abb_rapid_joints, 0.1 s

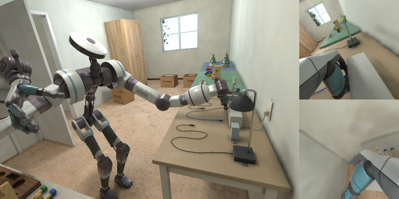R joints 26 72 48 136 -110 96 -48, 551 -472 429, 75 46 -48, 28 -87 -41, 119, tips 21 -14 152, 30 130 154, 6 130 155. L joints 83 16 11 57 -38 -102 87, 872 611 35, 14 6 -99, 40 -92 0, 0, tips 21 -45 132, 27 -69 135, 9 -56 78. Torso joints 383. Base. Camera 1152 -624 609, -61 71 -35, 78 62 -11
T_ROB_R: MoveAbsJ [26.1,71.9,48.4,136.4,-110.4,96.3,-48.2], vmax, fine, tool0;
T_ROB_R: g_MoveTo 119.0;
T_ROB_R: Set_thumb [21.3,-13.6,151.9];
T_ROB_R: Set_index [29.9,129.6,153.6];
T_ROB_R: Set_middle [5.7,130.2,154.5];
T_ROB_L: MoveAbsJ [83.1,15.5,10.9,56.9,-38.0,-102.4,86.6], vmax, fine, tool0;
T_ROB_L: g_MoveTo 0.0;
T_ROB_L: Set_thumb [21.2,-44.9,131.9];
T_ROB_L: Set_index [27.3,-69.0,135.0];
T_ROB_L: Set_middle [8.9,-56.5,77.9];
Set_torso [382.7];
Set_base [0.0,0.0,0.0];

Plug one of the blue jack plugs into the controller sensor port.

T_ROB_L: MoveAbsJ [82.6,15.5,11.0,57.7,-38.0,-102.9,86.1], vmax, fine, tool0;
T_ROB_L: Set_thumb [26.8,-62.7,122.0];
T_ROB_L: Set_index [31.3,-50.7,123.3];
T_ROB_L: Set_middle [8.9,-56.5,78.1];
